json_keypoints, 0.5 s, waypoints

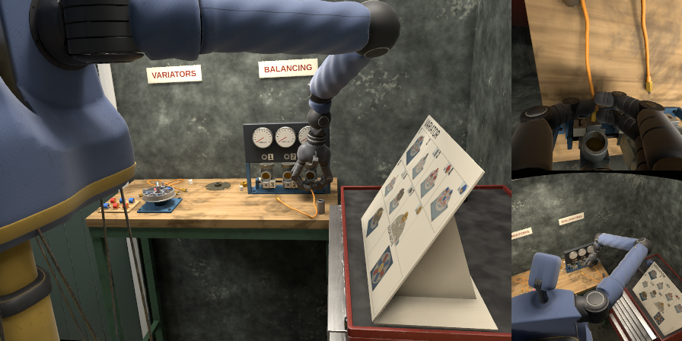R 841 -304 33, 8 20 -98, -36 92 16, 0, tips 0 -13 159, 15 4 160, -15 10 161. Base. Camera -548 -873 579, 83 47 -30, 47 -88 -7
{"arm": {"points": [831.7, -327.5, 150.7, 845.0, -313.2, 31.8, 837.9, -294.8, 35.0], "thumb": [0.0, -13.4, 159.3], "index": [15.2, 4.4, 160.3], "middle": [-15.2, 9.7, 160.9]}, "base": [0.0, 0.0, 0.000]}

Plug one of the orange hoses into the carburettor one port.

{"arm": {"points": [842.3, -324.5, 152.2, 856.1, -310.5, 33.4, 848.7, -291.3, 36.6], "thumb": [0.0, 9.9, 141.8], "index": [15.2, -12.7, 148.1], "middle": [-15.2, -12.2, 146.8]}}
